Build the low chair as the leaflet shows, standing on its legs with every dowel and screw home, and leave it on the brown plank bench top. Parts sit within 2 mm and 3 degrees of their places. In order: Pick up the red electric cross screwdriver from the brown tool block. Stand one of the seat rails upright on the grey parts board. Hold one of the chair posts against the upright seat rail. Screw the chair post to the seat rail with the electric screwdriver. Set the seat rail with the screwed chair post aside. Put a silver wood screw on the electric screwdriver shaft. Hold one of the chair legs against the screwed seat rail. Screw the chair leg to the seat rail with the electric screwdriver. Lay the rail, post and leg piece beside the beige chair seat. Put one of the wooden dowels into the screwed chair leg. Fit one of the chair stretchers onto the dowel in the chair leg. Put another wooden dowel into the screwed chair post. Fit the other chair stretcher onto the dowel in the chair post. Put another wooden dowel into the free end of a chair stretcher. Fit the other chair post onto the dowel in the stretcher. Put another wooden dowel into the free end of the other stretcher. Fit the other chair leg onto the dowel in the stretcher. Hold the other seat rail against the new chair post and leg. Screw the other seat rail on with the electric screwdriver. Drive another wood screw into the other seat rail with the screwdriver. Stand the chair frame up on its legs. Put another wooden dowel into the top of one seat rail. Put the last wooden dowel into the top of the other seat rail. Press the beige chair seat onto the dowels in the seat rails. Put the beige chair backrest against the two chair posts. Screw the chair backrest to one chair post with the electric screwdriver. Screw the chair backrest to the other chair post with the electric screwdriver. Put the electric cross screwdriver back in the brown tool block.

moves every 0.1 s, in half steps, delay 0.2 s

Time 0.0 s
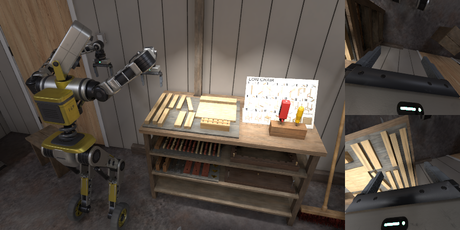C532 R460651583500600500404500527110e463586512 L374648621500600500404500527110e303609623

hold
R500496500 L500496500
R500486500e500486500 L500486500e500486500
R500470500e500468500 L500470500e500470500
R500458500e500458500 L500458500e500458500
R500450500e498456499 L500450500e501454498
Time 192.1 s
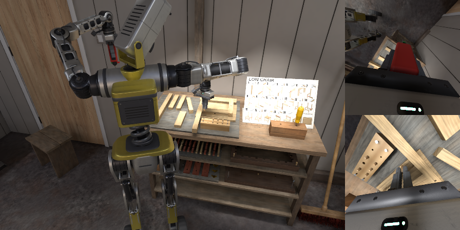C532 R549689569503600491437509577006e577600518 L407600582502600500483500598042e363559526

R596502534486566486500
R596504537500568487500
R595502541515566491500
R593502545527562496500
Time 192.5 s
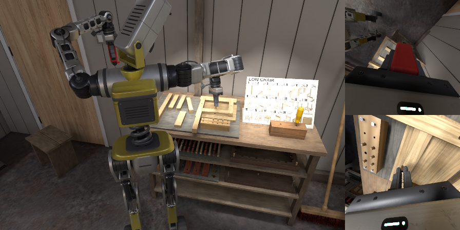C532 R569689577505597478482523596006e573601526 L407600583502600500482500598042e363559526

R587504542530552498500
R575504538528538500500e503502497
R555502527518522500500e497498507
R536500516508508499500e494502511
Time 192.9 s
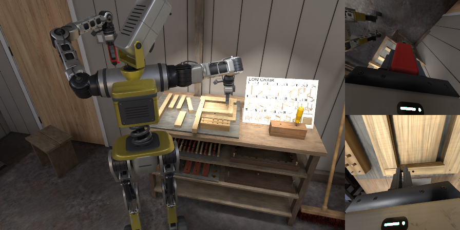C532 R588690586500600496521504598006e573602525 L407600583502600500482500598042e363559526

R516500508503502500500e496508505
Re499502502
R501500498
hold
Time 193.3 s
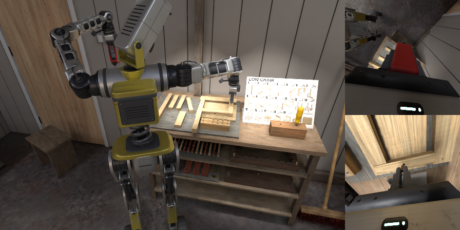C532 R593690588500600500525500597006e573603527 L407600583502600500482501598042e363559526

hold
R503506503
R503514505
R503516505
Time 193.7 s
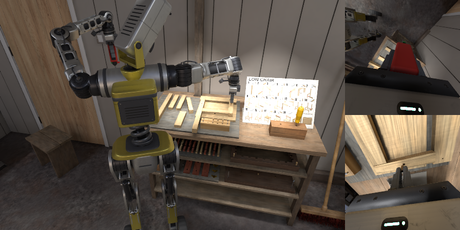C532 R593690588500600500525500597006e572603527 L407600582502600500482501598042e363559526

R502514504
R502512501
R500514500
R501516498
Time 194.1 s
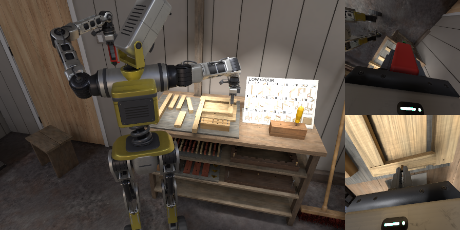C532 R593694589500600500525500597006e571605530 L407600583502600500482501598042e363559526

R501520498
R501522498
R500524497
hold
